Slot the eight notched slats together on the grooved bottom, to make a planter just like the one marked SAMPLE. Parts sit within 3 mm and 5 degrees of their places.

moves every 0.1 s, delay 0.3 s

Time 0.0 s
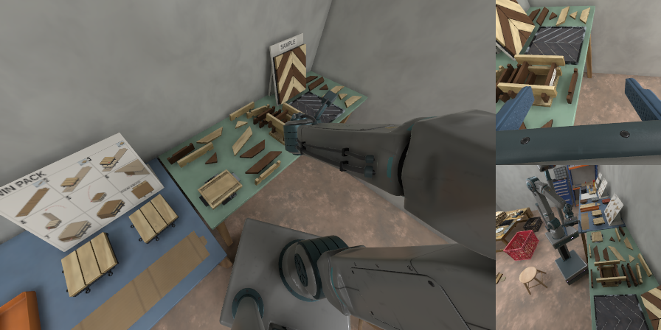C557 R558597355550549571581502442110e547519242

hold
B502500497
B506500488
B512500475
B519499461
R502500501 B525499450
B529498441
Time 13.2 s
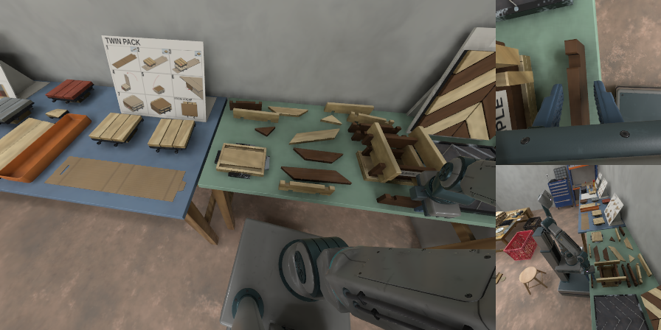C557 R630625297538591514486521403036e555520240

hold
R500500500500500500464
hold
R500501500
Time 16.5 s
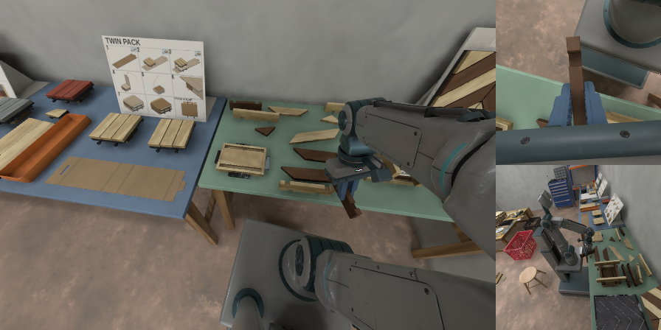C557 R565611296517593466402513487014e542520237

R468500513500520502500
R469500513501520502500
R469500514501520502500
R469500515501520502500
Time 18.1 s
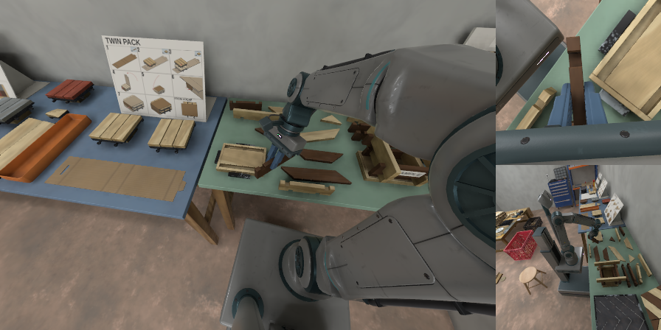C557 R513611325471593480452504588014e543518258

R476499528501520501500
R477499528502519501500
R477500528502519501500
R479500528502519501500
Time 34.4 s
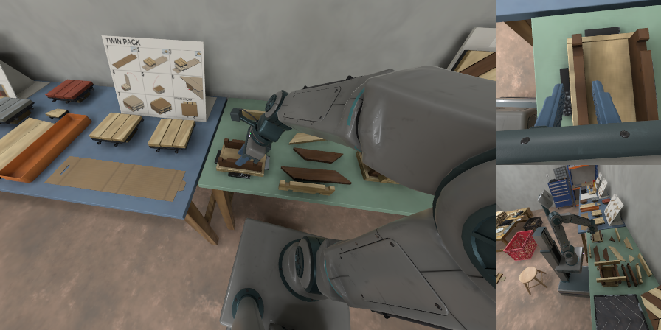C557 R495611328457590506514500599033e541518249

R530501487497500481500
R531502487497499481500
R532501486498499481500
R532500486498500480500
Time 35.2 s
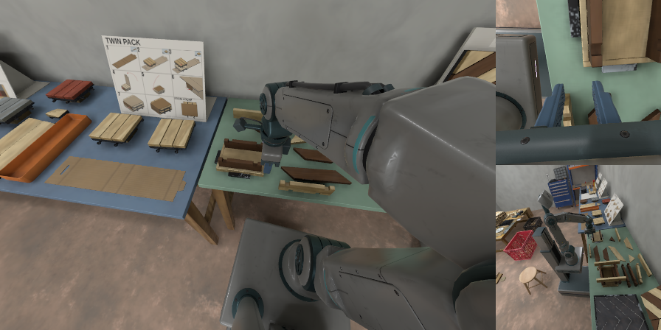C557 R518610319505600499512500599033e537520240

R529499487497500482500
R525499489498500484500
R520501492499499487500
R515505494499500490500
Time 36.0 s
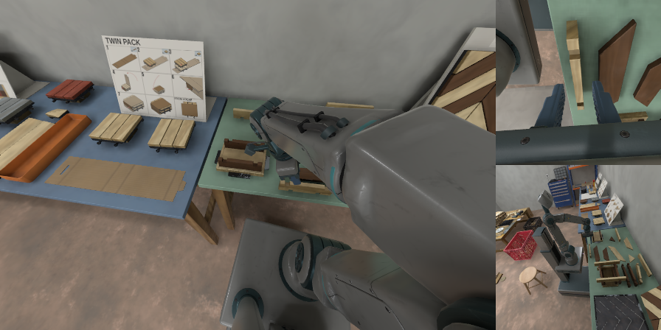C557 R538612311546589495511500599033e535520238

hold
hold
hold
R503505499
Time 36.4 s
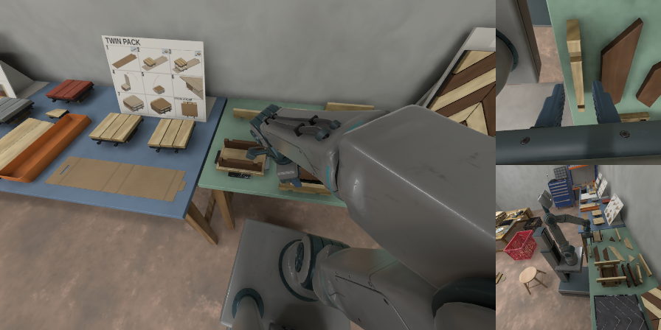C557 R539614310547588495511500599033e535520239

R506511499
R510517498
R513520498
R515520498
R513517499
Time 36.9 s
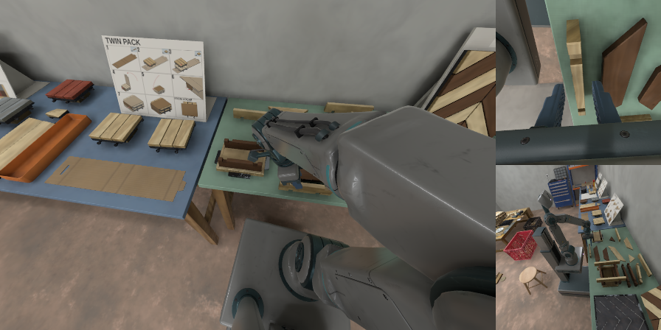C557 R542619310547588495511500599033e535520241

R510512499
R506508499
R503504499
hold
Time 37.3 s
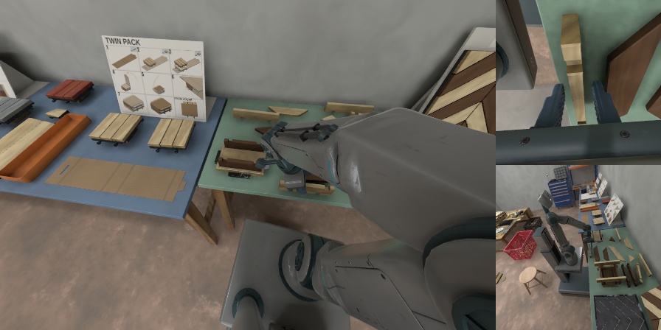C557 R547626309546588495511500599033e536519245

R500500500
R500500500500500500468
hold
R500500500
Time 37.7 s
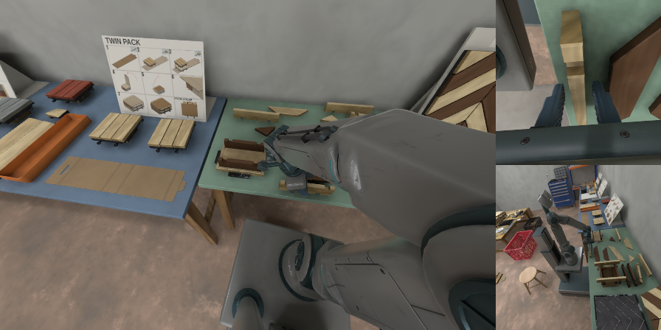C557 R547626309546588495511500599030e536519245

hold
hold
hold
R500494500
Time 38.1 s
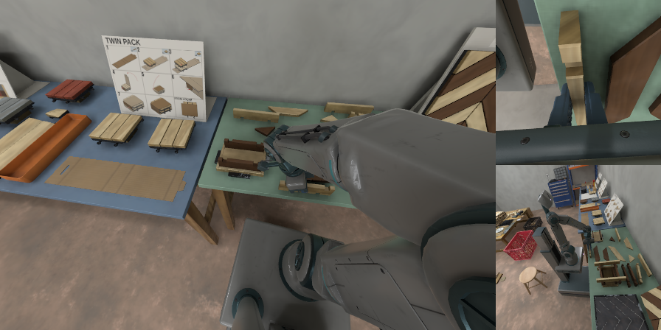C557 R547626309546588495511500599014e536519245

R500486500
R499475501500498500500
R497468503500496500500
R494465505500493500500
R492466508500490499500
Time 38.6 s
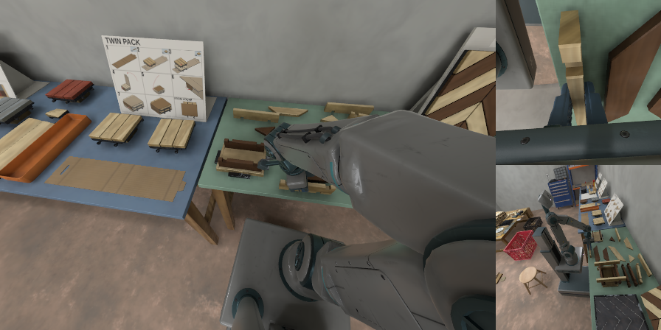C557 R547622309546589495511500599014e535520240

R489473510500486499500
R486482512500483500500
R485491514500481500500
R484497515500480500500
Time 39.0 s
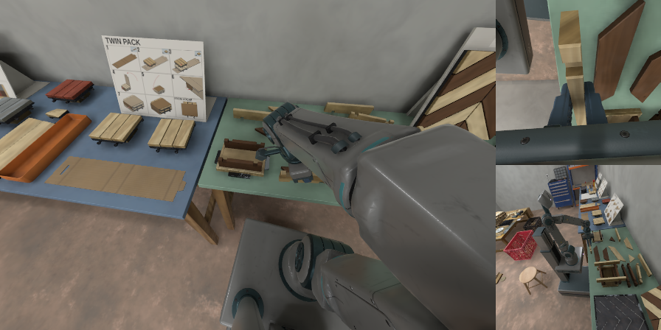C557 R543607313547588502495500600014e534522232

R483499515500480500500
R482499514500480500500
R482500514500480500500
R483500514500480500500
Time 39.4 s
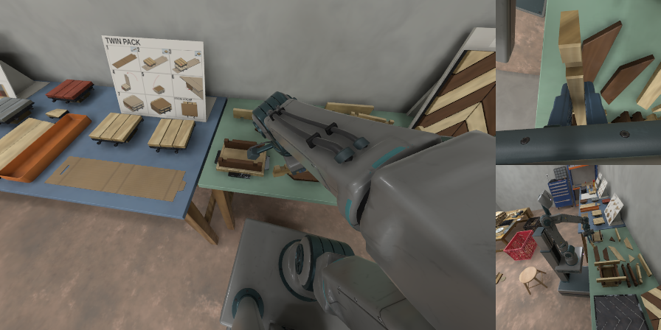C557 R537605318544588515468500595014e536522231

R483500514500480500500
R483500514500480500500
R482500514501480500500
R482499514501480500500
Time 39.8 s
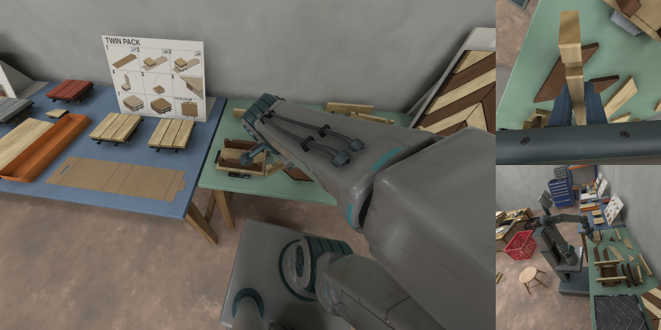C557 R530605324539588526445500583014e538521232

R482499514500480500500
R482500514500480500500
R481500514500481500500
R481499513500481500500
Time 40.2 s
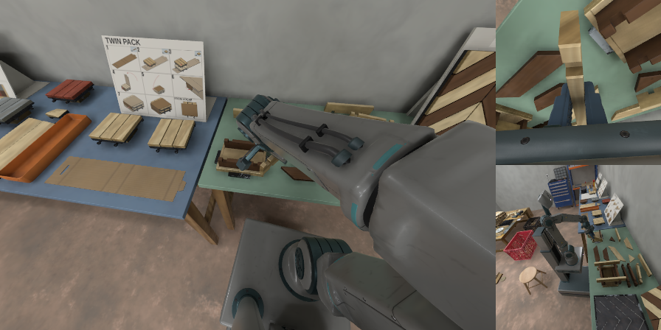C556 R522605329530588536423500563014e540521234

R482499513500481500500
R483500511501481500500
R485501510501483500500
R488502509500486500500
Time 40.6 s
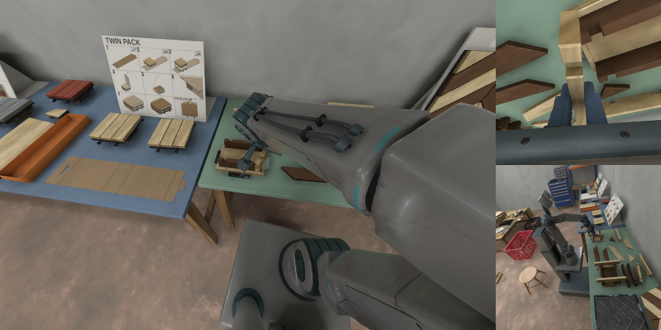C557 R515605335519588543408500539014e542520238

R491504506500490501500
R494507504500494501500
R497508502500497500500
R498507501
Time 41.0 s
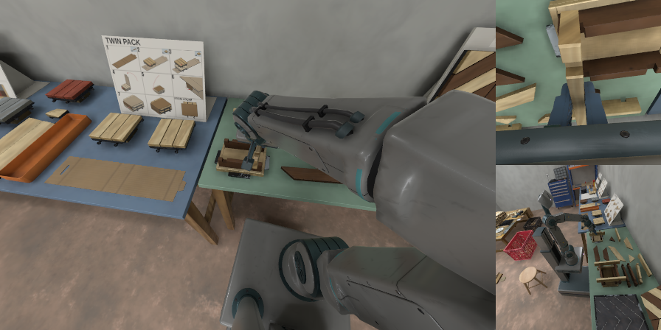C557 R508606339508588546401500517014e543519241

hold
hold
R501500500
hold
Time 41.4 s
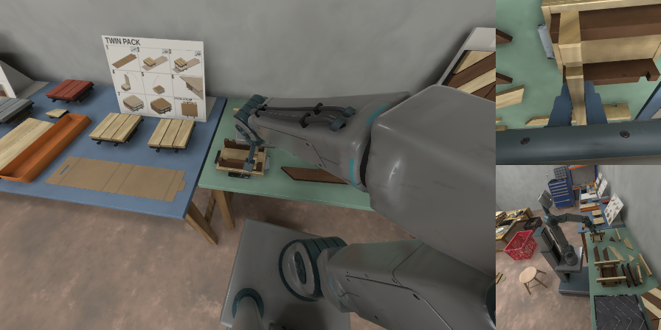C557 R507609340506588547401500513014e542519243

hold
R502501498
R503503497499500500500
R502504497
R500505499
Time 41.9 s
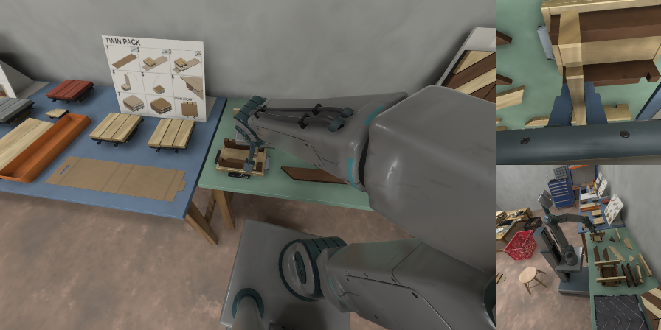C557 R508609339506588546401500513014e542519242

R500506500
R500506500
R500505500
R500505500
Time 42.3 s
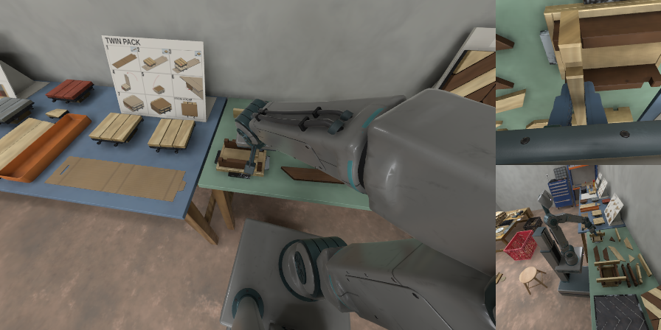C557 R508611339506589546401500513014e542519243

R501506500
R500506500
R500505500
R500505500
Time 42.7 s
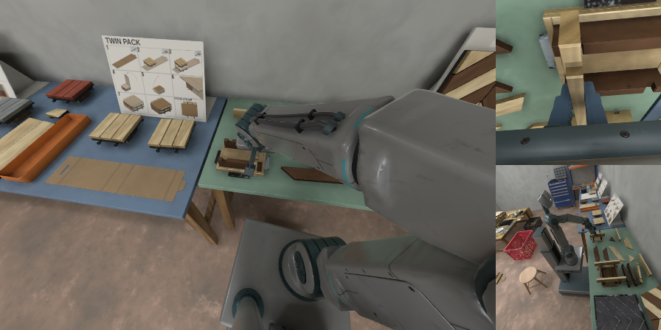C557 R508614339506589546401500513014e542519244

R500505499
R500506499
R500506500
R500505500
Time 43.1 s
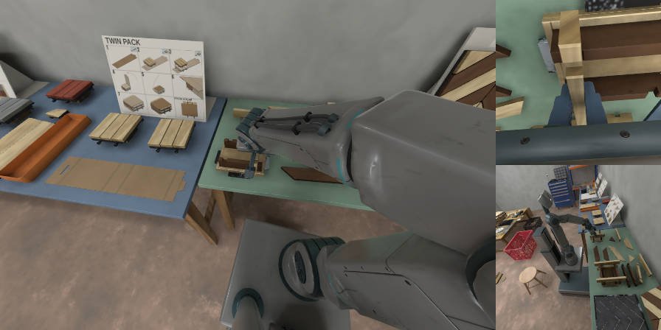C556 R508616339506589546401500513014e541519246

R500505500
R500505500
R500505500
hold
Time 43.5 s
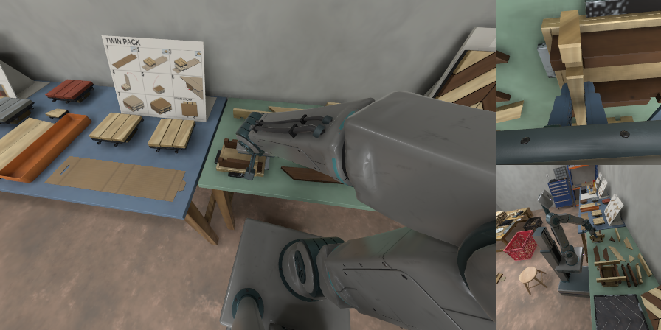C556 R508618339506589546401500513014e541519247

hold
R500503500499500500511
R500502500499500500518
R500501501
R501498500
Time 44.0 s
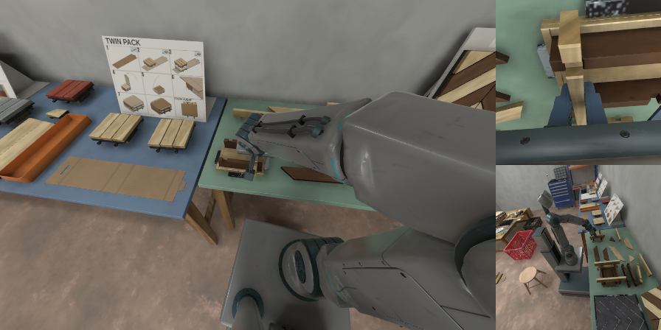C556 R508618339506589546401500513015e541519248

R501495500
R500490500
R502480501500499500500
R507472502499498500500
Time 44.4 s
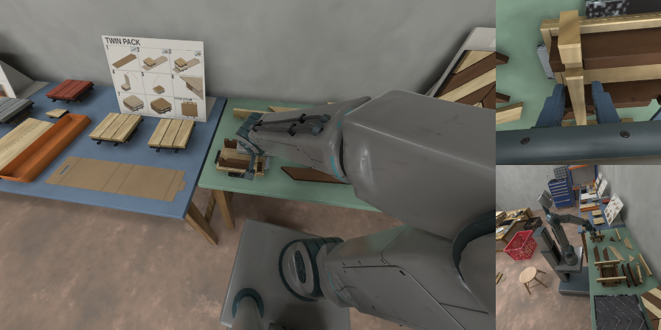C557 R508618339506589545401500513032e541519247

R514468505497496501500
R521470509495494501500
R529477513493491500500
R536486515491488499500
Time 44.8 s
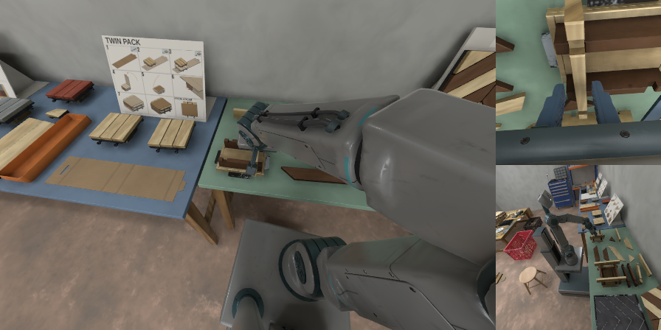C556 R511607340504590544401500510032e543519241

R543494517489486499500
R547499519489485499500
R549501519488485498500
R549502519488485497500
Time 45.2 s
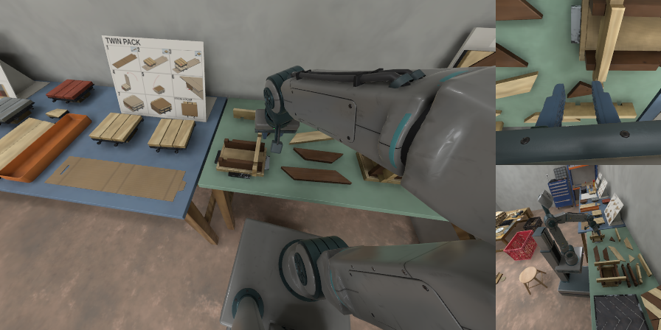C557 R523600345499594534400500497032e546519245

R549501519489485497500
R549501519489485497500
R550501519489484495500
R550501519489484495500
